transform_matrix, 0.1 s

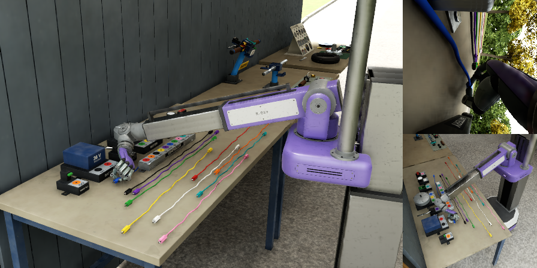R 780 166 12, 34 73 -59, -88 47 6, 0, tips 17 35 104, 20 60 104, 7 32 74, -8 28 68, -16 30 59. Base. Camera 37 1514 805, 26 -89 -37, -96 -29 1
matrix: -0.320 -0.883 0.345 0.780 -0.496 0.466 0.733 0.166 -0.807 0.063 -0.587 0.012; gripper: 0.000; thumb: 0.017 0.035 0.104; index: 0.020 0.060 0.104; middle: 0.007 0.032 0.074; ring: -0.008 0.028 0.068; little: -0.016 0.030 0.059
base: 0.000 0.000 0.000

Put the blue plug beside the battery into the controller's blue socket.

matrix: -0.320 -0.882 0.345 0.780 -0.495 0.466 0.733 0.166 -0.808 0.064 -0.586 0.024; thumb: 0.017 0.037 0.103; index: 0.020 0.057 0.103; middle: 0.007 0.032 0.072; ring: -0.008 0.028 0.065; little: -0.016 0.031 0.059
